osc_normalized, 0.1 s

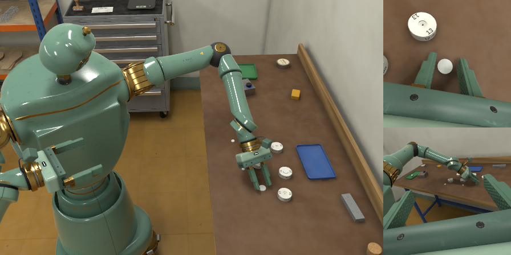R 405 -58 315, 2 100 -7, 100 -2 1, 110. L 575 437 22, 69 -13 -71, -19 -98 0, 34. Camera 1102 -225 980, -62 44 -65, 58 81 -1

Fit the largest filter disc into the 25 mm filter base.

[0.000, 0.000, 0.000, 0.000, 0.000, 0.000, -1.00, 0.000, 0.003, -0.011, 0.000, 0.000, 0.000, 0.38]
